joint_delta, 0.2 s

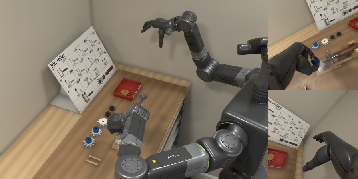R joints 68 13 -17 100 14 -102 19, 598 -182 331, 38 -1 -92, 92 0 38, 96, tips 15 -12 123, 21 106 124, 4 106 125, -13 107 122, -28 104 102. L joints 106 65 -110 126 55 -63 92, 456 232 117, 7 -24 -97, -96 -27 0, 13, tips 17 -27 124, 17 -64 126, 7 -45 63, -10 -43 56, -22 -42 51. Torso joints 315. Base. Camera -148 914 1100, 47 -61 -64, -78 -62 1

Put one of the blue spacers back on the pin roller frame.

R500500500501500500500500t500500500i500500500r500500500 L452494489495438523532487t504477492i502522492m500500500r500500500l500500500 B500500500
